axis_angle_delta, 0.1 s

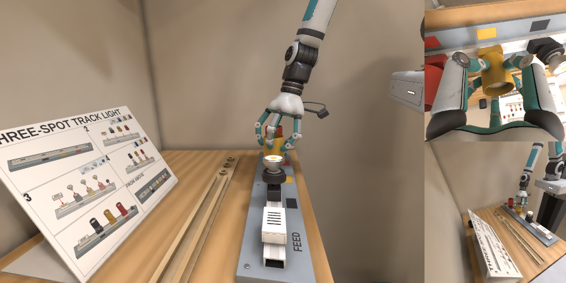R 459 111 126, 25 23 -94, 69 64 34, 53, tips 0 -30 143, 31 -7 143, 22 29 146, -22 29 146, -31 -7 143. Base. Camera 317 774 318, 45 -86 -25, -89 -44 -8

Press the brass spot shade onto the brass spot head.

position: 0.1 0.1 -0.1; rotation: 0.83 -0.54 -0.12 0.7; gripper: 4.0; thumb: 0.0 0.0 -0.1; index: -0.1 0.0 0.0; middle: 0.0 -0.1 0.0; ring: 0.0 -0.1 0.0; little: 0.1 0.0 0.0
base: 0.0 0.0 0.0
